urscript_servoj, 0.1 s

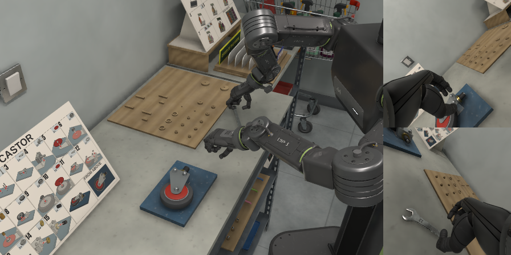R joints 107 -15 147 138 -24 -69 -141, 366 -312 50, 0 0 -100, 99 -12 0, 14, tips 14 20 90, 14 58 91, 5 36 62, -8 34 56, -18 33 50. L joints 93 44 -110 117 33 -35 66, 519 40 157, 22 -19 -96, -72 63 -29, 24, tips 13 -21 105, 20 -57 105, 5 -57 105, -8 -34 56, -17 -33 50. Torso joints 772. Base. Camera 709 924 938, -10 -79 -61, -99 13 0
servoj([1.8728, -0.2543, 2.5629, 2.4072, -0.4247, -1.2049, -2.4606]) # right
rq_move(209) # right
set_thumb([0.014, 0.020, 0.090]) # right
set_index([0.014, 0.058, 0.091]) # right
set_middle([0.005, 0.036, 0.062]) # right
set_ring([-0.008, 0.034, 0.056]) # right
set_little([-0.018, 0.033, 0.050]) # right
servoj([1.6294, 0.7661, -1.9213, 2.0483, 0.5787, -0.6074, 1.1441]) # left
rq_move(180) # left
set_thumb([0.013, -0.021, 0.105]) # left
set_index([0.020, -0.057, 0.105]) # left
set_middle([0.005, -0.057, 0.105]) # left
set_ring([-0.008, -0.034, 0.056]) # left
set_little([-0.017, -0.033, 0.050]) # left
set_torso([0.772])
set_base([0.000, 0.000, 0.0000])

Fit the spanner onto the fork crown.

servoj([1.9016, -0.2388, 2.5493, 2.4043, -0.4640, -1.1882, -2.4650]) # right
servoj([1.6303, 0.7660, -1.9214, 2.0486, 0.5795, -0.6079, 1.1440]) # left
set_thumb([0.012, -0.021, 0.104]) # left
set_index([0.020, -0.058, 0.105]) # left
set_ring([-0.008, -0.033, 0.055]) # left
set_little([-0.018, -0.033, 0.050]) # left
set_base([0.000, 0.000, -0.0003])
